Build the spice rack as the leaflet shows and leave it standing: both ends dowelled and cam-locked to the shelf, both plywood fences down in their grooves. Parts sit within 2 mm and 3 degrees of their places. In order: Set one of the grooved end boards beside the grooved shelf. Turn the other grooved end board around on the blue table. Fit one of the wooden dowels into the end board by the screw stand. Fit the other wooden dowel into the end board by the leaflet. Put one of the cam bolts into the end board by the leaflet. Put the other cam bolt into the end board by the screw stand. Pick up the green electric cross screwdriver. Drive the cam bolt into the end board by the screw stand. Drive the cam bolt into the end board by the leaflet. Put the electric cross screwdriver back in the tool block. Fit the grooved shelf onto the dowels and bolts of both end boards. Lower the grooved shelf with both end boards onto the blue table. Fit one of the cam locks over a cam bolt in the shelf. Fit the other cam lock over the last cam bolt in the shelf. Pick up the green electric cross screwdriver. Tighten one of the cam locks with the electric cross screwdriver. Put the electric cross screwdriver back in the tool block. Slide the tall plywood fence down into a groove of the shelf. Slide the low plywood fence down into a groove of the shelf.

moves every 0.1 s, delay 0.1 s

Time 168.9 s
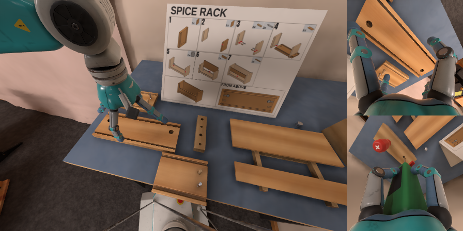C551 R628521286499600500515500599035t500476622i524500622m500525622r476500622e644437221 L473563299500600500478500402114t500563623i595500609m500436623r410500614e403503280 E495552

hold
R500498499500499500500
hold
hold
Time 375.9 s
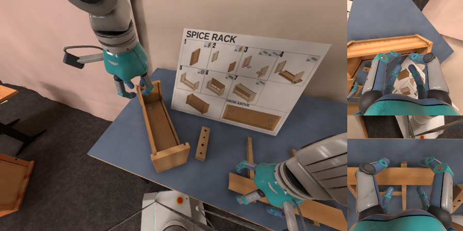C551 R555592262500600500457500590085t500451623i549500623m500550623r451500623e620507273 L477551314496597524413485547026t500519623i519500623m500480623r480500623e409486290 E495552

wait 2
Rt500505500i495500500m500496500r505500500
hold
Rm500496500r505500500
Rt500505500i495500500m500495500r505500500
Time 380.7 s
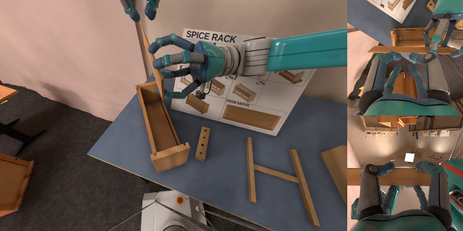C551 R494530304403499474519429432062t500463623i537500623m500538623r462500623e606505286 L486514329500600499587500451027t500520623i519500623m500480623r480500623e421458296 E495552

Ri489499498m498489498r512499498
Ri489499498m498489498r512499498
Ri489499498m498489498r512499497
Ri489499498m498489498r512499497
Ri489499498m498489498r512499497
Ri489499498m498489498r512499498
Ri489499498m498489498r512499498
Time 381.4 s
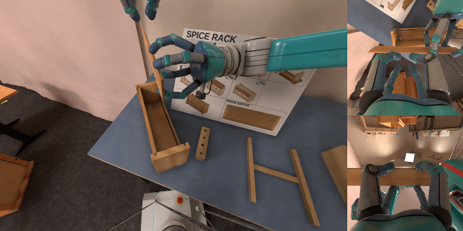C551 R494530304403499474519429432062t500463623i537500623m500538623r462500623e606505286 L486514329500600500587500451027t500520623i519500623m500480623r480500623e421458296 E495552

Ri489499498m498489498r512499498
Ri489499498m498489498r512499498
Ri489499498m498489498r512499498
Ri489499498m498489498r512499498
Ri489499498m498489498r512499497
Ri489499498m498489498r512499497
Ri489499498m498489498r512499497
Ri489499498m498489498r512499498
Ri489499498m498489498r512499498 L500502498
Ri489499498m498489498r512499498 L500509498
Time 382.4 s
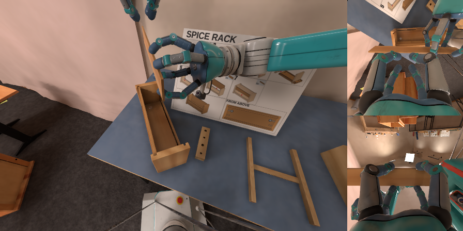C551 R494530304403499474519429432062t500463623i537500623m500538623r462500623e606505286 L486514329500600500587500451027t500520623i519500623m500480623r480500623e421458296 E495552

Ri489499498m498489498r512499498 L501516499500501500500
Ri489499498m498489498r512499497 L501519499
Ri489499498m498489498r512499497 L500519499
Ri489498498m498489498r512499497 L500517499501500500500
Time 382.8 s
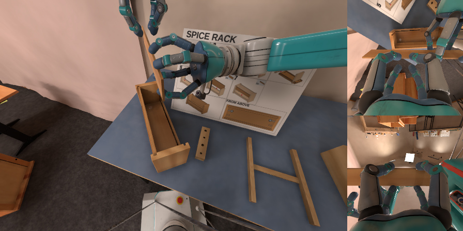C551 R494530304403499474519429432062t500463623i537500623m500538623r462500623e606505286 L486522328500600499587500450027t500520623i519500623m500480623r480500623e421461296 E495552

Ri489498498m498489498r512499498 L500514499
Ri489498498m498489498r512498498 L500510499
Ri490498498m498489498r512498498 L500506499
Ri490498498m498489498r512498498
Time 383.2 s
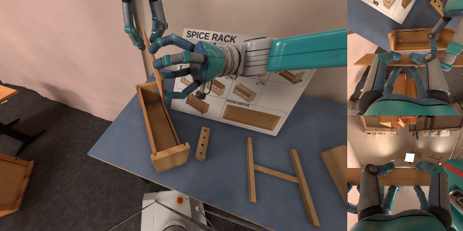C551 R494530304403499474519429432062t500463623i537500623m500538623r462500623e606505286 L486528328500600500587500450027t500520623i519500623m500480623r480500623e421465296 E495552

Ri490498498m498489498r512498498
Ri490498498m498489498r512498497
Ri490498498m498489498r512498497
Ri490498498m498489498r512498497 Lt500496500i496500500m500504500r505500500
Ri490498498m498489498r512498498
Ri490498498m498489498r512498498 Lm500504500r505500500
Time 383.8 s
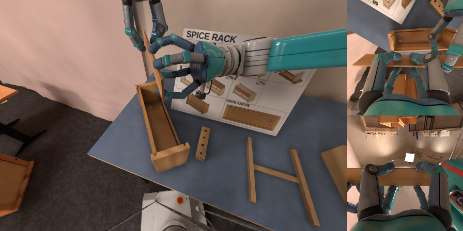C551 R494530304403499474519429432062t500463623i537500623m500538623r462500623e606505286 L486528328500600500587500450026t500520623i519500623m500480623r481500623e421465296 E495552

Ri490498498m498489498r512498498 Lt500496500i496500500m500505500r505500500
Ri490498498m498489498r512498498 Lt500496500i496500500r505500500
Ri490498498m498489498r512498498 Li496500500m500505500r505500500
Ri490498498m498489498r512498497 Lt500496500i496500500m500505500r506500500
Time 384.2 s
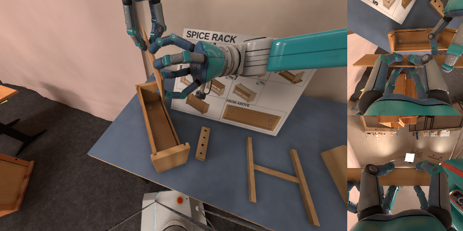C551 R494530304403499474519429432062t500463623i537500623m500538623r462500623e606505286 L486528328500600500587500450016t500515623i515500623m500486623r487500623e421465296 E495552

Ri490498498m498489498r512498497 Lt500496500i496500500m500505500r506500499
Ri490498498m498490498r513498497 Lt500496500i496500500m500505500r504500499
Ri490498498m498490498r512498498 Lt500501500i501500500m500505500r500500499
Ri490498498m498490498r512498498 Lt500494496i490500494m500510494r512500493
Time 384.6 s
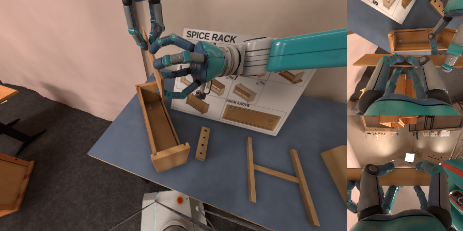C551 R494530304403499474519429432062t500463623i537500623m500538623r462500623e606505286 L486528328500600500587500450008t500511623i512500624m500490624r490500624e421465296 E495552

Ri490498498m498490498r512498498 Lt500481487i472500480m500527479r530500478
Ri490498498m498490498r512498498 Lt500471476i461500462m500537460r540500460
Ri490498498m498490498r512498498 Lt500470474i460500458m500538457r540500456
Ri490498498m498490498r512498497 Lt500471475
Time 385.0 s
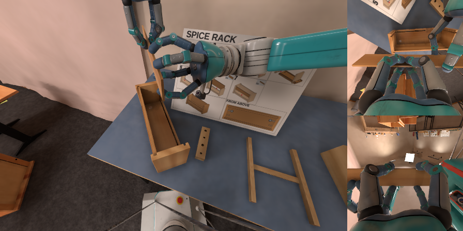C551 R494530304403499474519429432062t500463623i537500623m500539623r461500623e606505286 L486528328500600500587500450002t500509621i509500622m500493622r493500622e421465296 E495552

Ri490498498m498490498r512498497 Lt500472476
Ri490498498m498489498r512498497 Lm500538457
Ri490498498m498490498r512498497
Ri490498498m498490498r512498497
Rt500504499i495499499m499495499r506499499
Rt500499500i499500500m500499500r500500501
R499499500t500498500i501500500m500501500r499500500
Rt500497500i503500500m500503500r498500500
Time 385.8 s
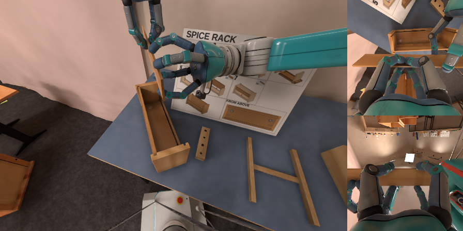C551 R494530304403499474519429432064t500462623i538500623m500539623r461500623e606505286 L486528328500600500586501450002t500508621i509500622m500493622r493500622e422465296 E495552

Rt500496500i504500500m500503500r497500500
Rt500492500i509500500m500508500r492500500
Rt500491500i510500500m500509500r489500500
hold
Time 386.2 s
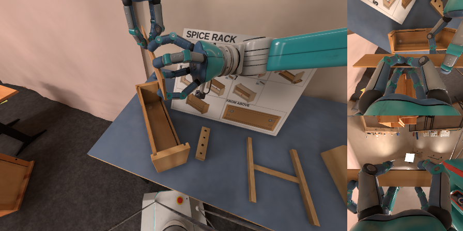C551 R494530304403499474519429432072t500457623i542500623m500543623r457500623e606505286 L486528328500600500586500450002t500508621i509500622m500493622r493500622e422465296 E495552

Ri504500500m500503500r497500500
hold
hold
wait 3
R516498502
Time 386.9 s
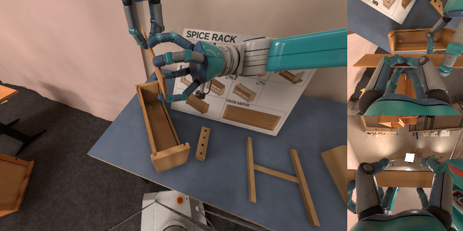C551 R494530304403499474519429432086t500451623i550500623m500550623r450500623e606505286 L486528328500600500587500450002t500508621i509500622m500493622r493500622e421465296 E495552

R532498505500499500500
R542498503
R547499497 L501500498
R549499489 L504509495t500473477i461500458m500538456r539500458
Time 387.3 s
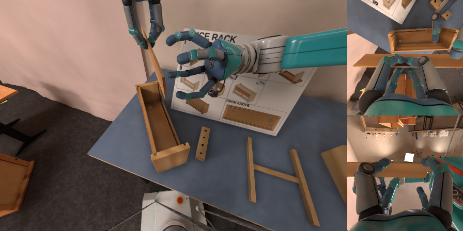C551 R505530306404499474519429432086t500451623i550500623m500550623r450500623e613502283 L486528328500600500587500450002t500508621i509500622m500493622r493500622e421465296 E495552

R547499483 L508520491500499501500
R538499484 L512529489501498502500
R527499488 L513534487501498502500
R513499494 L513535487501498502500
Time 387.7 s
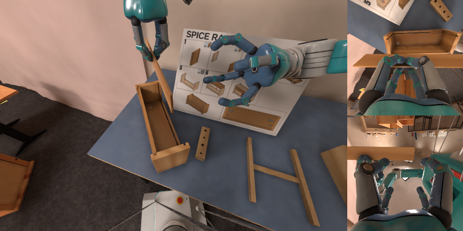C551 R525530300404499474519429432086t500451623i550500623m500550623r450500623e627497273 L489536325498600501587502451002t500508621i509500622m500493622r493500622e425470297 E495552

L512533488501498502500
R500499499 L509528490
L505521494
L502514497
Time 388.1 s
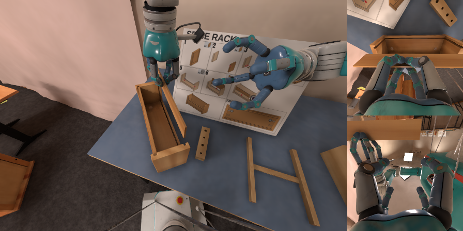C551 R529530299404499473519429432086t500451623i550500623m500550623r450500623e629496271 L494551320496600502588504453002t500508621i509500622m500493622r493500622e431478296 E495552

L500507498
L500502499
hold
hold
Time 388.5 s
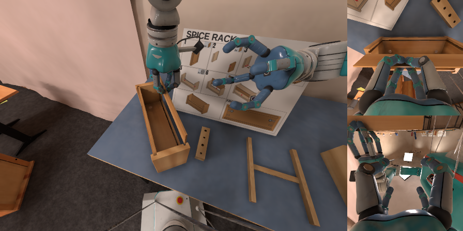C551 R529530299404499473520429432086t500451623i550500623m500550623r450500623e629496271 L495556320496600502588504453002t500508621i509500622m500493622r493500622e432481295 E495552

L500499499
hold
hold
R500498499 Li461500457m500539455
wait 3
L501499500501499501500
L501501500502499501500
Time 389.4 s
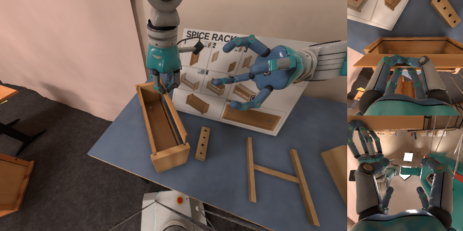C551 R528530299404499473520429432086t500451623i550500623m500550623r450500623e629496271 L495556320496600502588504453002t500508621i509500622m500493622r493500622e432481295 E495552

L501502500
L500502499501500500500
L500502499
L500502499
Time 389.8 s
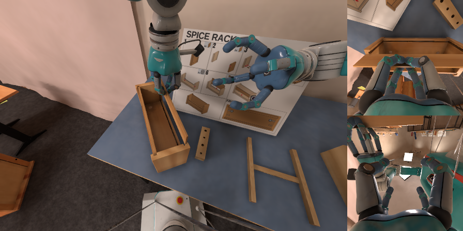C551 R529530299404499473520429432086t500451623i550500623m500550623r450500623e629496271 L495557320495600504589506454002t500508621i509500622m500493622r493500622e433481295 E495552

L500501499501500501500
L500501498
L500501498
L500501497t500474478m500539454r539500459
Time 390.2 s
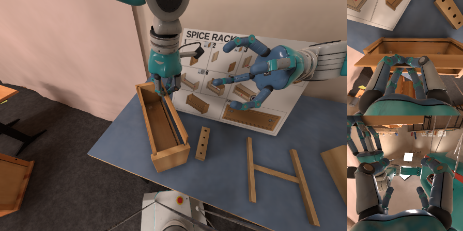C551 R529530299404499473520429432086t500451623i550500623m500550623r450500623e629496271 L495558320494600505589507454002t500508621i509500622m500493622r493500622e433482295 E495552

L500501498
L500501499
L500501500500500500500
L500502500499500499500
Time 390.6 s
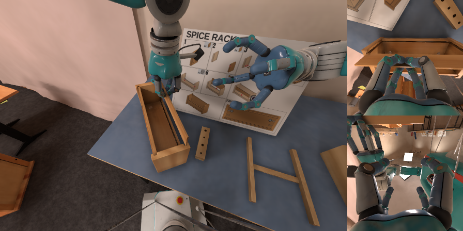C551 R529530299404499473520429432086t500451623i550500623m500550623r450500623e629496271 L495559320494600504589507454002t500508621i509500622m500493622r493500622e433482295 E495552

L500503500
L500504500499500500500
L500505500499500500500
L499506500499500499500
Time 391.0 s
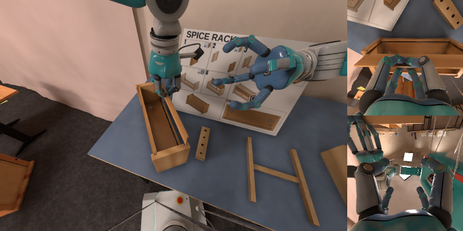C551 R529530299404499473520429432086t500451623i550500623m500550623r450500623e629496272 L495559320495600503589506454002t500508621i509500622m500493622r493500622e433482295 E495552

L499506500499500499500
L499506500499500500500
hold
hold
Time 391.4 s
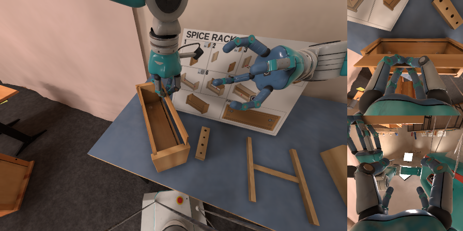C551 R529530299404499473520429432086t500451623i550500623m500550623r450500623e629496272 L495559320496600502589505454002t500508621i509500622m500493622r493500622e433483295 E495552

L499503500
L499501501
L499500501500501500500
L499499502
L499498501
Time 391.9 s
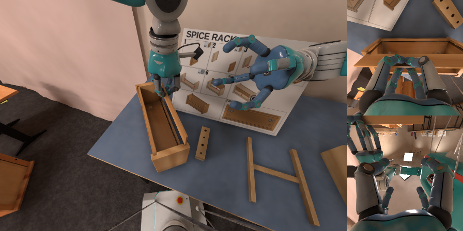C551 R529530299404499473520429432086t500451623i550500623m500550623r450500623e629496271 L495559320495600502588505453002t500508621i509500622m500493622r493500622e433482295 E495552

hold
L500498499
Lt500474479m500539453
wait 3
L500499499500500501500
L500500499
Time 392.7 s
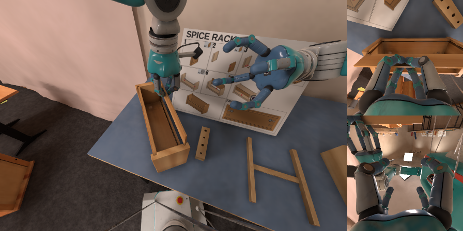C551 R529530299404499473520429432086t500451623i550500623m500550623r450500623e629496271 L495559320495600502588505453002t500508621i509500622m500493622r493500622e433482295 E495552

L500501498
L500501498
L500501499
L500502499
